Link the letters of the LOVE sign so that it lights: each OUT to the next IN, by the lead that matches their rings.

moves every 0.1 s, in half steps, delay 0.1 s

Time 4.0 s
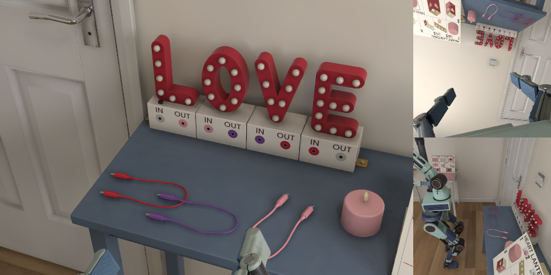C539 R495595327530507595413542525138e399556292

hold
R500502503
R503506512494496501500
R507516530484490501500
R512528551474482498500
R512540571465474496500e551468528
R509550584458468496500e562460541
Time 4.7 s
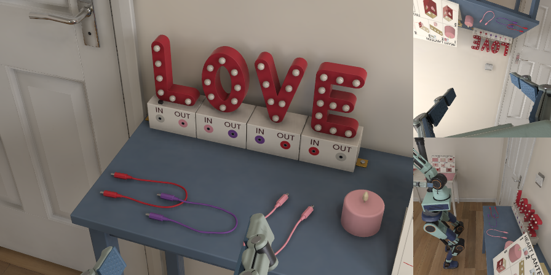C539 R497599335521520596411545510138e406552296

R506560595448460493500e566456555
R500568600441452488500e571456568
R495572596439446484500e568456583
R490574593437440478500e561458598
R485574586436434472500e549462612
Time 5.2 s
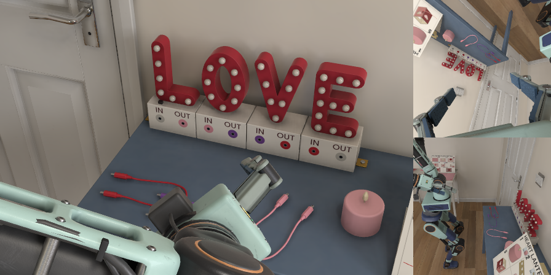C539 R497617360487565575425543449138e425541315

R483572582436426469500
R488562576440424467500
R492552571444422465500
R493544570446420465500
R496534572451420466500e475500609
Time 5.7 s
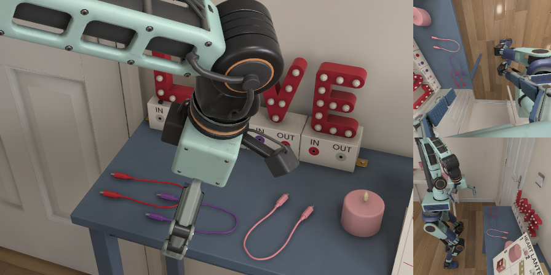C539 R494633381481597512492511401138e429535349

R496524572455422466500e465506596
R496516569463428470500e457510580
R492512567468436473500
R492508561474446478500
R489506552479456484500
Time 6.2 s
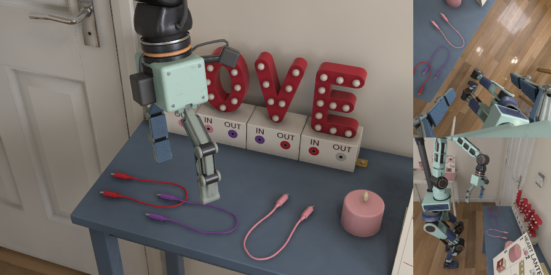C539 R492639400515594471553467422138e418538371

R490504540484466488500
R492502527492478491500e476508519
R496502512496490495500e486504509
R500500503
hold
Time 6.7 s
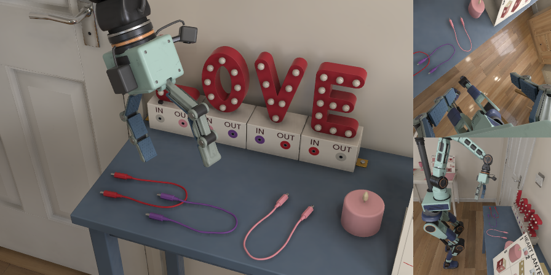C539 R490639408531589466566454440138e413540376

hold
hold
R511512508503500502460
R524524521508498503460
R539534534520496503460
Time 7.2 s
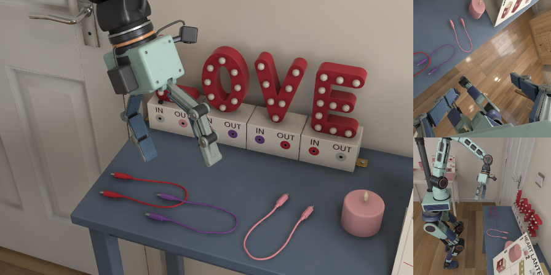C539 R492641409530590468566456439135e413541379

R549544544538494506460
R559552552554492508460
R567556560561490508460e562496487
R574556565554490505460e566510515
R577558568540492500460e576524539
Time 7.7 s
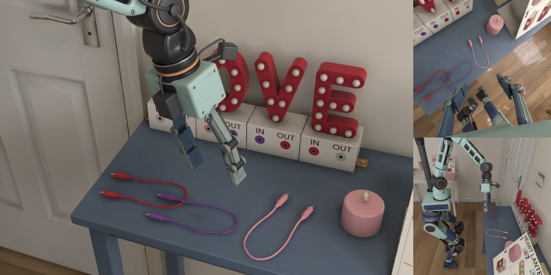C539 R507654423524597507572487432067e427542381

R577562570524494498470
R573564570513494500500
R570568570506494502500
R564570565505496504500
R549572552505496504500
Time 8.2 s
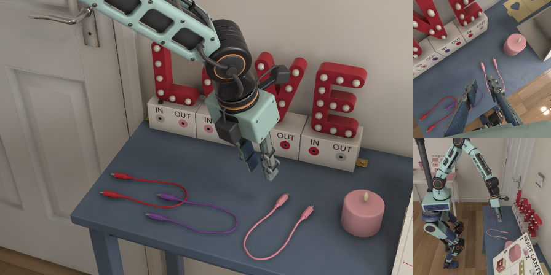C539 R527672441521595522576498435030e448556399

R534572535
R518558519503498500500
R507544510
R502524504
hold
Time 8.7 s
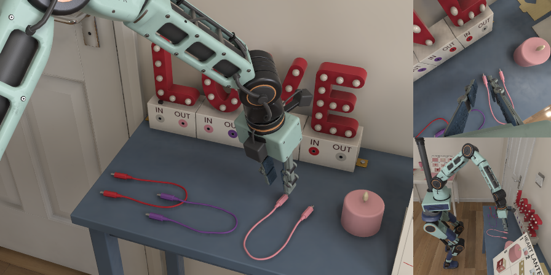C539 R534688448519595524577500437030e458566404

R498500499
hold
R500502500
R501504498
R502508497
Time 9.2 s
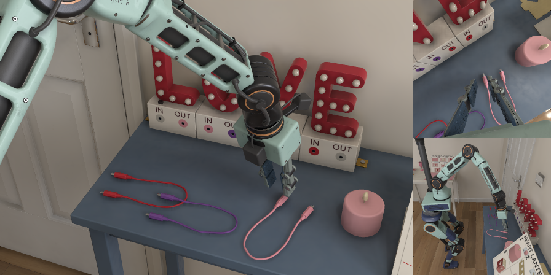C539 R533688448520595524577500437030e458566404

R502512497500498500500
R504512498
R504510498500498500500
R502510497500498500500
R502510497500498500500
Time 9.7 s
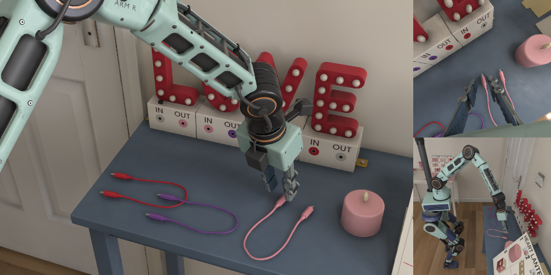C539 R534691447519595525578500438030e460567404

R502510497
R504510498500498500500
R501512498
R500512500
R500512500
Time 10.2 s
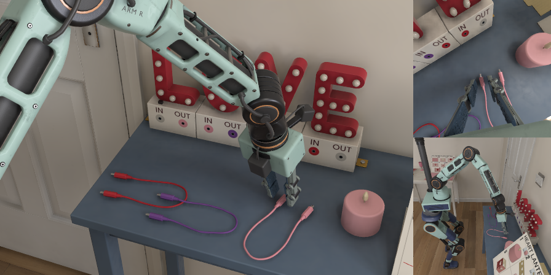C539 R535694446519595525579500439030e462568404

R500512500
R500512500
R500510500
R500500500
hold
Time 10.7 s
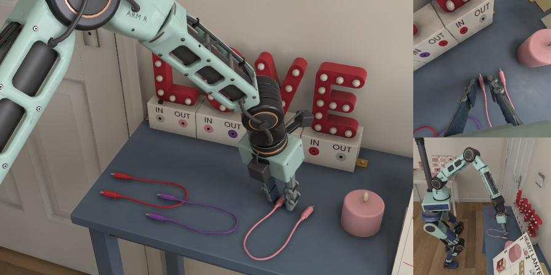C539 R535696446519595525579500439030e463569404

hold
hold
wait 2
R500500500500500500470
hold
hold
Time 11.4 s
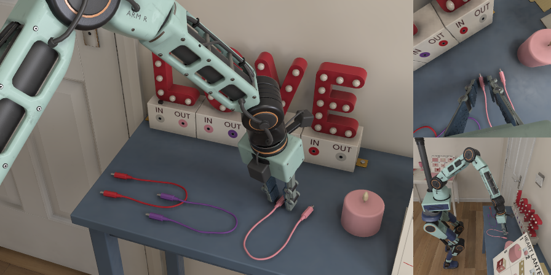C539 R535696446519595525579500439017e463569404

hold
hold
hold
hold
R501486498
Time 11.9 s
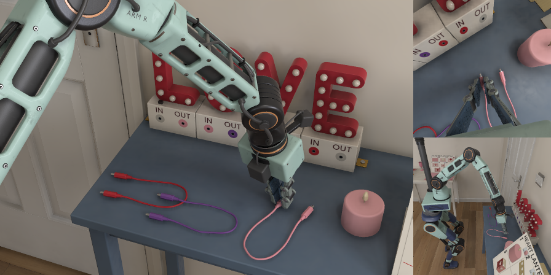C539 R535696446519595525579500439011e463569404

R501468496
R503444490500498500500
R505424484500494497500
R504406478498492496500
R502392474498490496500
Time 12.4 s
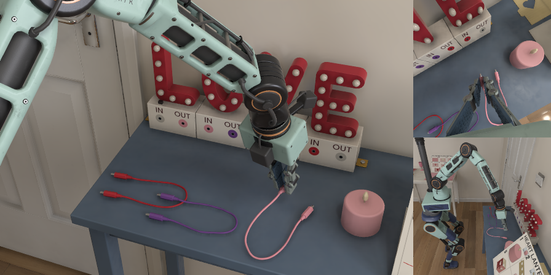C539 R536679443520595525581498442011e457560398

R496390482498488496500
R491394496499486494500
R477412520498486496500
R463434540500486497500
R446464559498484496500e461490506
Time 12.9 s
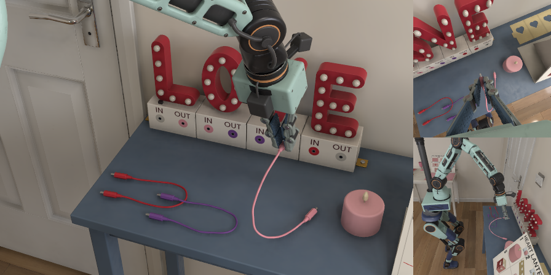C539 R531654445521594527588495452011e446549389

R432492571498482496500e462498517
R420520580498478496500e468504523
R416538579498476496500
R418544576498478496500
R418548579498478496500
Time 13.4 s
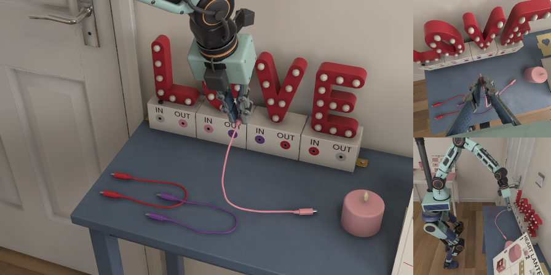C539 R510659465519594529595490470011e438551396

R423548580498482499500
R423548582499486502500
R425554574501496506500
R425564556503510510500
R435572536503518512500
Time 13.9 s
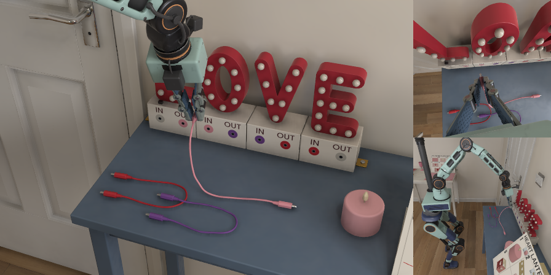C539 R490674485514595529597493476011e433559408

R448574523503522512500
R467564518503518510500
R485550516501512506500
R496530512
R501512506502502501500
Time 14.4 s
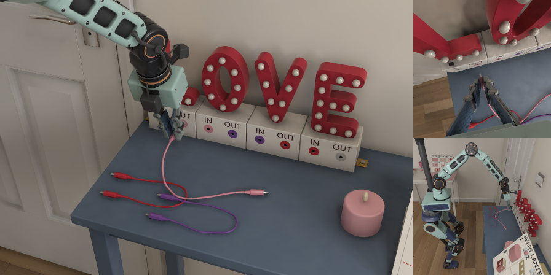C539 R482689490511595528593500464011e432568416

hold
hold
hold
R501500506
R503498512
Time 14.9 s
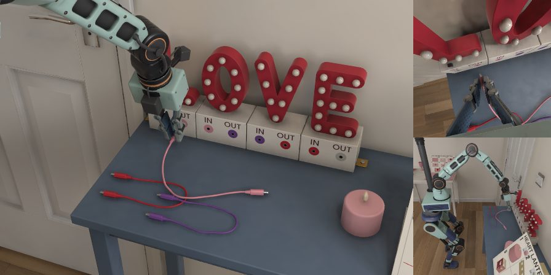C539 R482689490511595529593500463011e432568416

R506500519
R509500522
R508500519
R508500516500500500500
R505500516
